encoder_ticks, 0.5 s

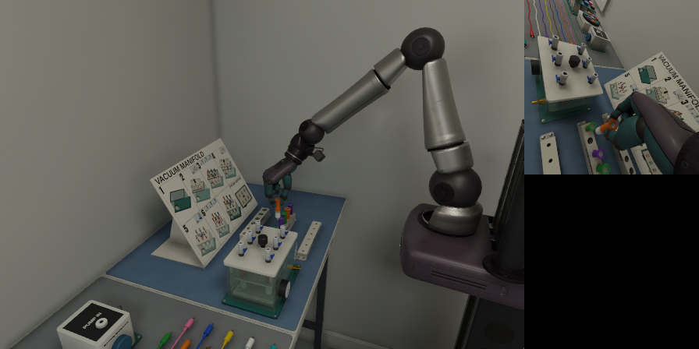R joints 25 24 27 110 38 28 -82, 516 80 159, 0 0 -100, 66 75 0, 1, tips 13 34 124, 16 57 125, 7 43 68, -10 40 60, -21 40 54. Torso joints 721. Base. Camera 112 912 643, 44 -81 -39, -88 -48 -1
2328,2321,2354,3302,2485,2372,1118,1,13,34,124,16,57,125,7,43,68,-10,40,60,-21,40,54,721,0,0,2048

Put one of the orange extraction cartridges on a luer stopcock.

2168,2248,2365,3271,2404,2413,1306,0,20,64,111,22,29,110,7,45,63,-11,42,57,-21,41,51,721,0,0,2048
